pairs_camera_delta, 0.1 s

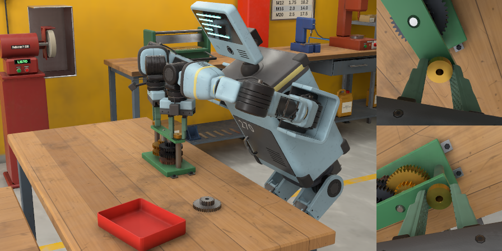R -115 -14 1929, 1 96 27, -23 -26 94, 30. L -34 31 1768, 1 96 27, 97 6 -24, 30. Base. Camera 643, 0 -96 -27

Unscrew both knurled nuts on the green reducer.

R: position x=-3 y=+1 z=-1 rotation rx=-0.6 ry=-26.2 rz=-7.3 grip=-30 | L: position x=-1 y=-1 z=+1 rotation rx=-0.1 ry=-26.0 rz=-7.3 grip=-30 | base forward=+0 left=+0 turn_left=+0.0
